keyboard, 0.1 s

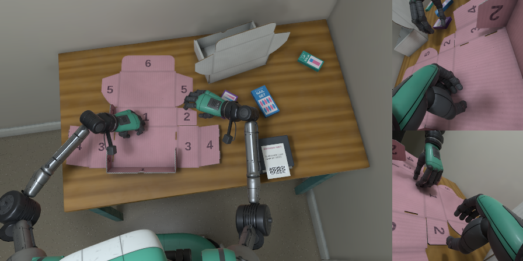R -10 1247 485, -42 89 18, -81 -46 37, 45, tips 15 17 124, 21 77 125, 4 77 126, -12 77 122, -28 79 109. L -230 1292 415, -5 100 -3, -90 -6 -43, 23, tips 15 -28 124, 21 -65 125, 4 -66 125, -12 -66 122, -28 -69 109. Base. Camera 2111, 0 95 31, 100 0 0

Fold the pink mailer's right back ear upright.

R> a2 f13 w1 L> z11
